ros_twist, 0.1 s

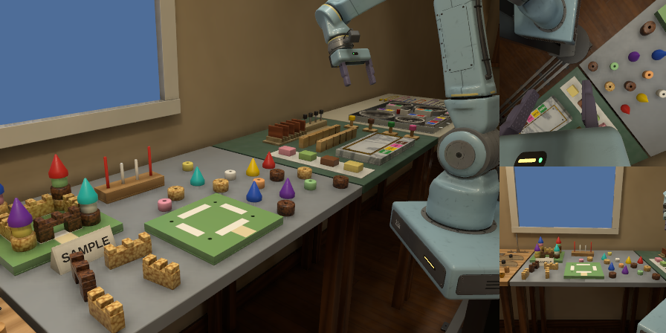R 294 -233 295, -19 46 -87, 94 35 -1, 72. Camera 609 892 439, -4 -94 -33, -100 4 1

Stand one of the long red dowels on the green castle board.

twist: {linear: {x: 0.237, y: 0.001, z: -0.037}, angular: {x: 0.29, y: 0.12, z: -0.70}}
gripper: {position: 0.072}
